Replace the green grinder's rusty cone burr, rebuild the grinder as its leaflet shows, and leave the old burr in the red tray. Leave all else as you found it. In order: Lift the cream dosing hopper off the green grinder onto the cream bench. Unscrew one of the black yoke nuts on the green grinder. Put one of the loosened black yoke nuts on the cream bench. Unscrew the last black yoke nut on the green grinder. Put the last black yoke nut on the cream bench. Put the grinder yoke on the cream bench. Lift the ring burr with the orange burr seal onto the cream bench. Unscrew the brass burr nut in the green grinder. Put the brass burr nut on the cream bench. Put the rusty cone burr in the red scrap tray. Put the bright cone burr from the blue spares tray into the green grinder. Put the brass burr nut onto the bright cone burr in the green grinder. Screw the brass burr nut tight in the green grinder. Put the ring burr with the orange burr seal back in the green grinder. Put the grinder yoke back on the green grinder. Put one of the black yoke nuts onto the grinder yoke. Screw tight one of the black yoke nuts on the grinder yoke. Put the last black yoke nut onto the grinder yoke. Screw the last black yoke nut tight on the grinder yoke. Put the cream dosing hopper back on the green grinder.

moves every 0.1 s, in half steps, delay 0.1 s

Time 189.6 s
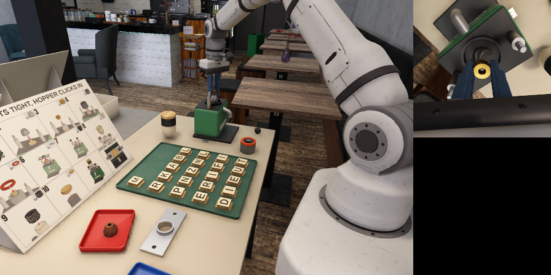C528 R508584503500600500421500439021e545490425

hold
R500500500
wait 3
R500500500500500500515
R500500500500500500507
hold
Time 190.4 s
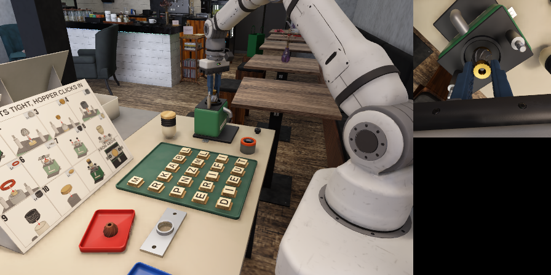C528 R508584503500600500421500439031e545490425

hold
hold
hold
R500500500500482500500
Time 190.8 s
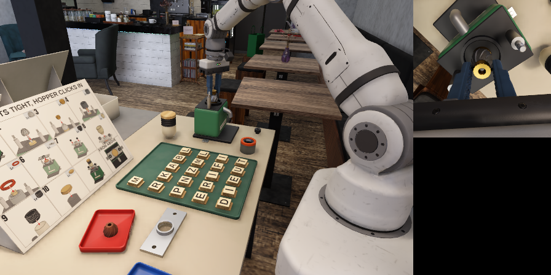C528 R508584503500600500421500439028e545490425

R500500500500436500500
R500502500500398500500
R500500500500384500500
R500498500500382500500
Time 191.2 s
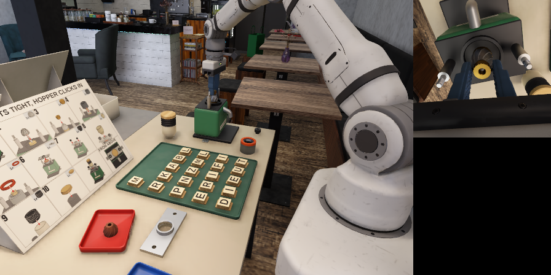C528 R508585503500600500474500403028e545490425

R502496501500382500500
R502498501500382500500
R500498500500382500500
R501500498500382500500
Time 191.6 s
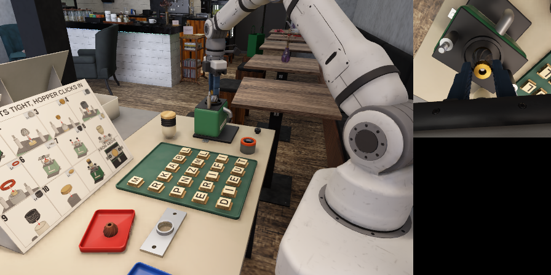C528 R508584503500600500559500420028e545490425

R501500498500380500500
R500500500501380498500
R500500500501382498500
R500500500500382500500
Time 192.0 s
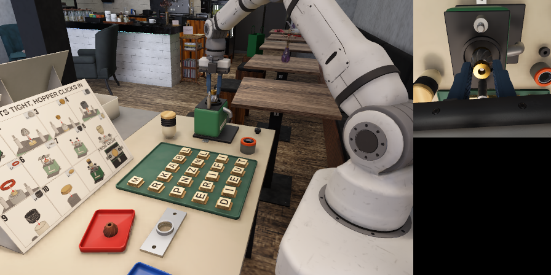C528 R508584503500600500600500497028e545490425

R500498500500382500500
R500500500500382500500
R500500500500382500500
R500500500501382498500
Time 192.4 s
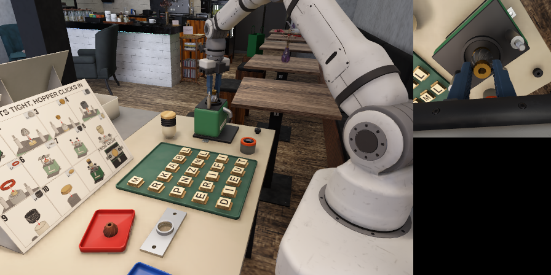C528 R508584503499600500565500576028e546490425

R500498500501382498500
R501498498500382500500
R500500500500382500500
R500500500501382498500
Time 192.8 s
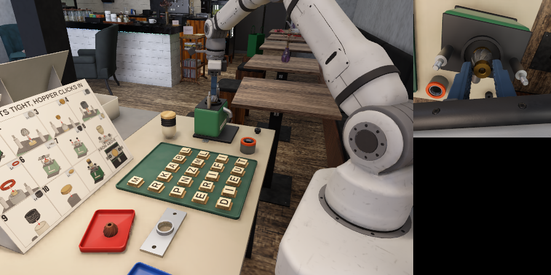C528 R508584503500600500481500598028e545490425

R500500500501382498500
R500500500500382500500
R502500501500382500500
R500500500500382500500
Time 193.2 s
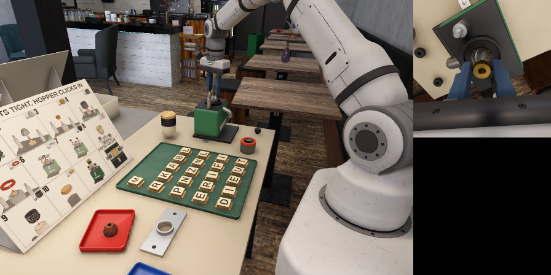C528 R508584503500600500412500547028e545490425

R501498498500382500500
R501498498500400500483
R500500500500446500500
R500500500500484500500
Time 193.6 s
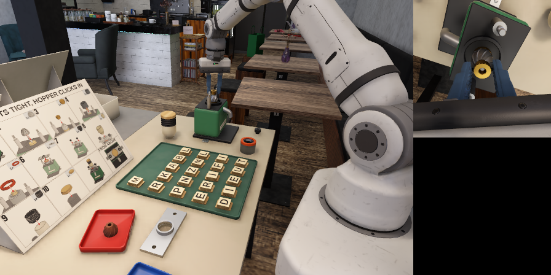C528 R508584503500600499402500481021e545490425

hold
R500500500500520500500
R500500500500564500500
R500500500500602500500
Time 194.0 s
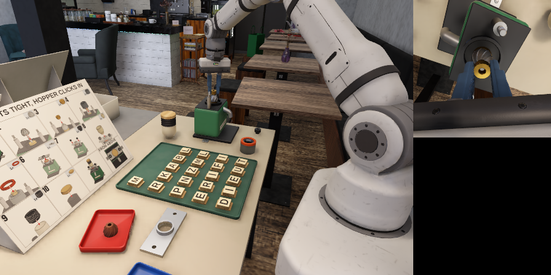C528 R508584503500600500400500501020e545490425

R500500500500616500500
R500500500500618500500
R500500500500618500500
R502500501500618500500
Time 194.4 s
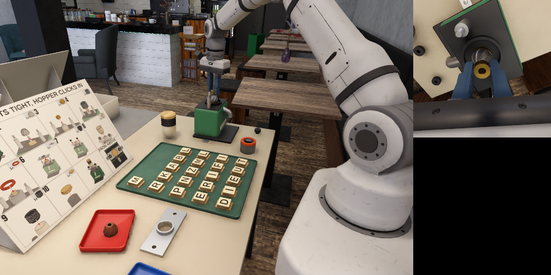C528 R508584503500600500438500578020e545490425

R502500501500620500500
R502500501500620500500
R502500501502618501500
R500500500502618501500
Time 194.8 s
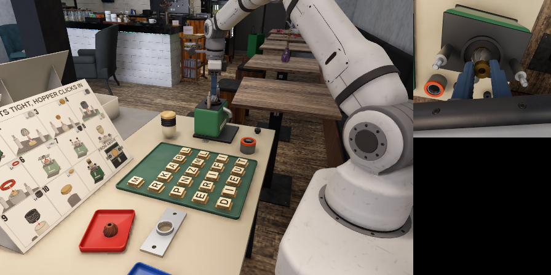C528 R508584503500600500523500597020e545490425

R500500500499618502500
R500500500499618502500
R500500500500618500500
R500500500500618500500
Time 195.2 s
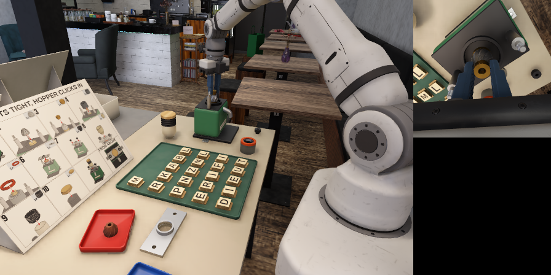C528 R508584503500600500590500543020e545490425

R500500500501618503500
R500500500501618503500
R500500500499620502500
R500500500499620502500
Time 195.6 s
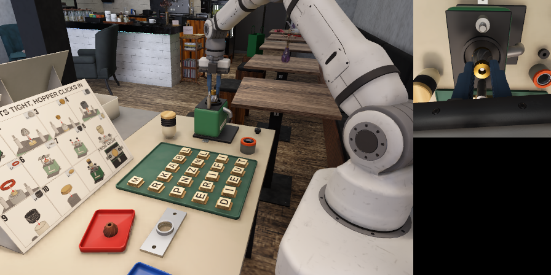C528 R508584503500600500590500456020e545490425

R500500500500618500500
R500500500500618500500
R500500500501618503500
R500500500502618501500
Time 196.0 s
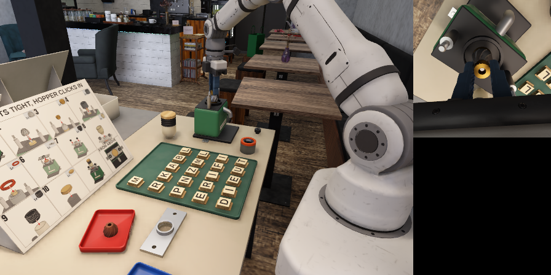C528 R508584503500600500522500402020e545490425

R500500500500618500500
R500500500500618500500
R500500500502618501500
R500500500502600501500
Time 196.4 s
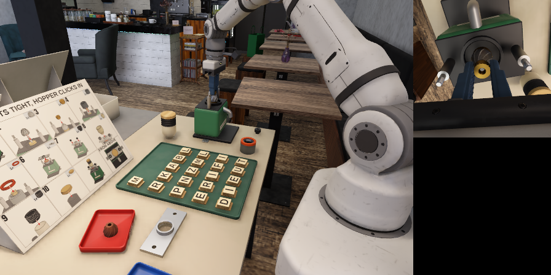C528 R508584503500600500438500422020e545490425

R500500500500554500500
R500500500500516500500
hold
hold
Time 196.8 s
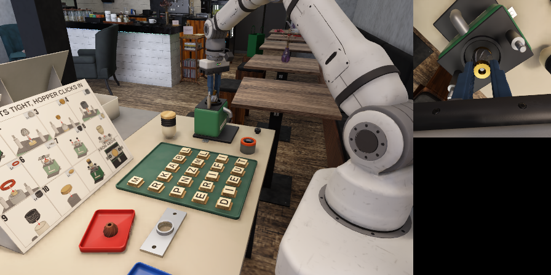C528 R508584503500600500421500439020e545490425

R500500500500500500515
R500500500500500500508
hold
hold
R500500500500482500500
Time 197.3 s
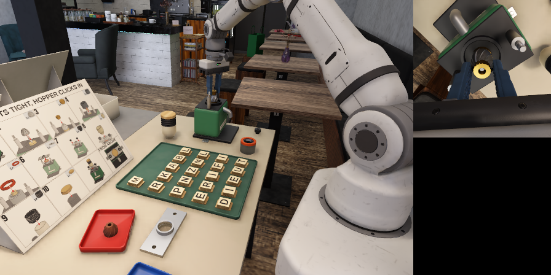C528 R508585503500600500421500439028e545490425

R500500500500436500500
R500500500500398500500
R500498500500384500500
R502498501500382500500
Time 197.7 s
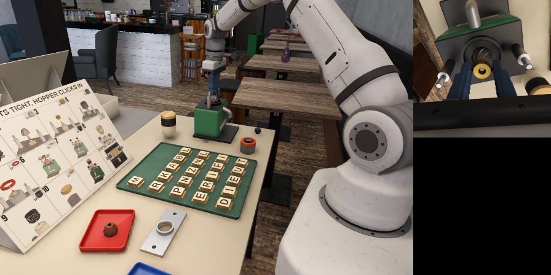C528 R508585503500600500474500403028e545490425

R502500501500380500500
R500500500500380500500
R500500500500382500500
R500500500501382498500
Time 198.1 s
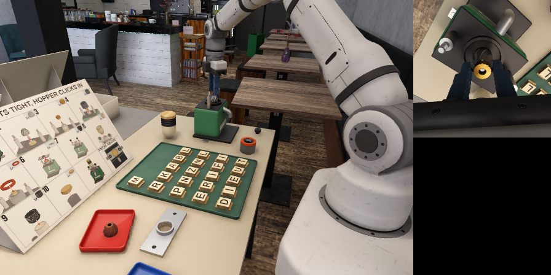C528 R508585503500600500560500420028e545490425

R500500500501382498500
R501498498500382500500
R501498498500382500500
R500500500500382500500
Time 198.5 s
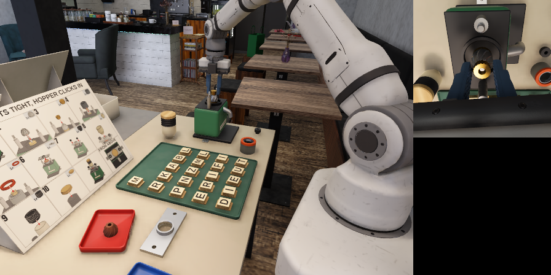C528 R508584503500600500600500497028e545490425

R500502500501382498500
R500500500501382498500
R501498498500382500500
R500500500500382500500
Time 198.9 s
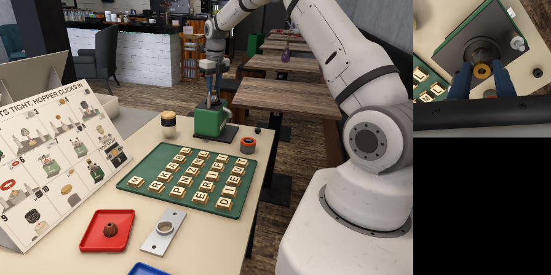C528 R508584503499600500565500576028e546490425

R500500500501382498500
R500500500501382498500
R500498500501382498500
R502500501500382500500
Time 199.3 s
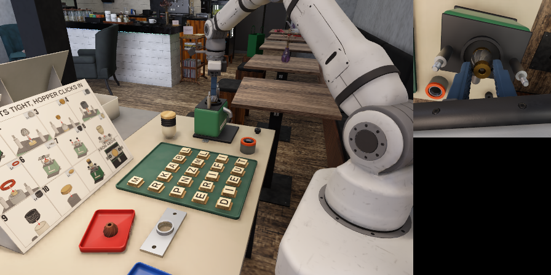C528 R508585503500600500482500598028e545490425

R500500500500382500500
R500500500501382498500
R500498500501380498500
R500498500500380500500
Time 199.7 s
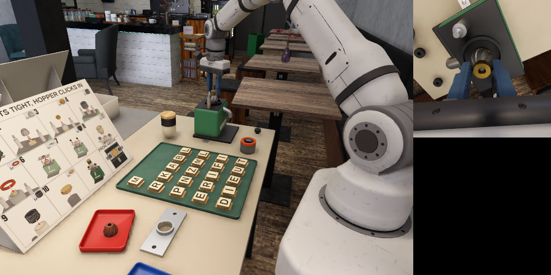C528 R508585503500600500411500546028e545490425

R500500500500382500500
R501500498500402500482
R501500498500446500500
hold
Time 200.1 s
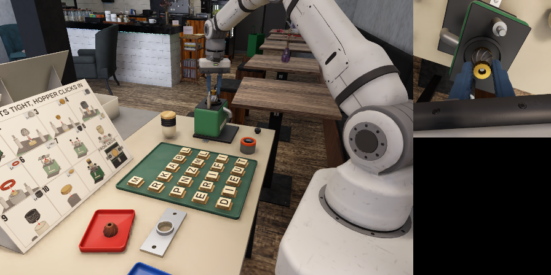C528 R508585503500600500402500480021e545490425

hold
R500498500500520500500
R500498500500564500500
R500498500500602500500
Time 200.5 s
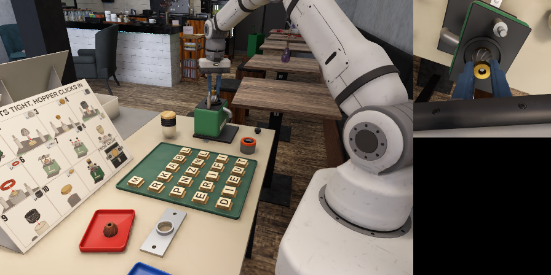C528 R508585503500600500400500501020e545490425

R500498500500616500500
R500498500500618500500
R502498501500618500500
R502498501502618501500
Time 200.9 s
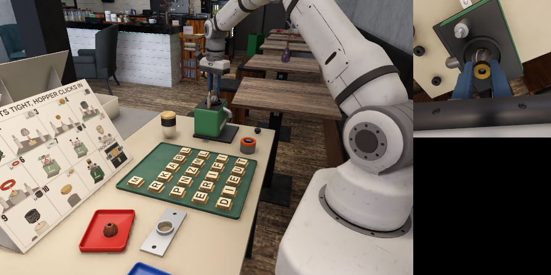C528 R508585503500600500438501578020e545490425

R502500501502620501500
R502500501499620502500
R502500501499618502500
R502500501500618500500
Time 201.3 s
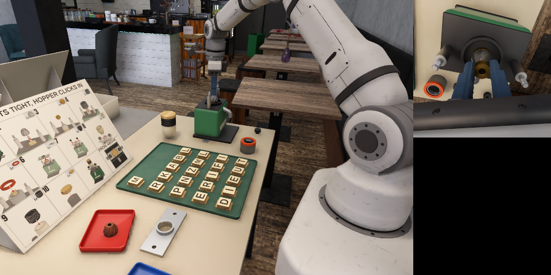C528 R508585503500600500523500597020e545490425

R502500501500618500500
R502500501500618500500
R500500500500618500500
R500500500500618500500
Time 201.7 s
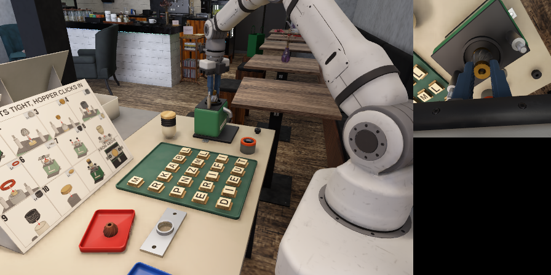C528 R508585503500600500590500543020e545490425

R500500500500618500500
R500500500500618500500
R500500500502618501500
R500500500501618503500
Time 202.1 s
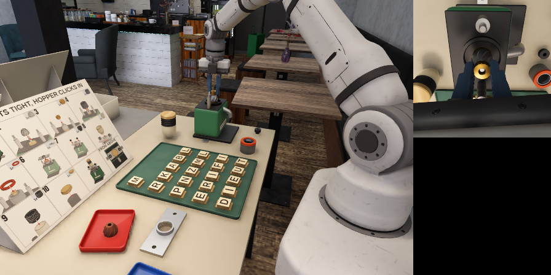C528 R508585503501600500590499457020e545490425

R500500500501620503500
R500500500499620502500
R500500500499618502500
R500500500502618501500
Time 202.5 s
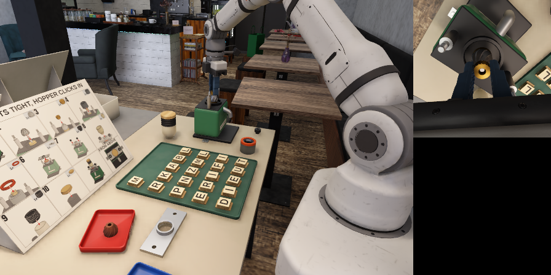C528 R508585503500600500522500402020e545490426

R500500500502618501500
R500500500502618501500
R500500500500618500500
R500500500500600500500
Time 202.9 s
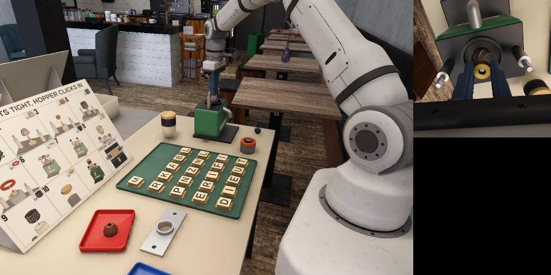C528 R508585503500600500438500422020e545490426

R500500500500554500500
R500500500500516500500
hold
hold
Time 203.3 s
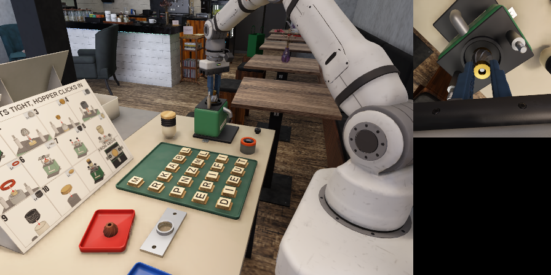C528 R508585503500600500421500439020e545490426

R500500500500500500514
R500500500502500501508
hold
R500498500500500500500
R500498500498482499500
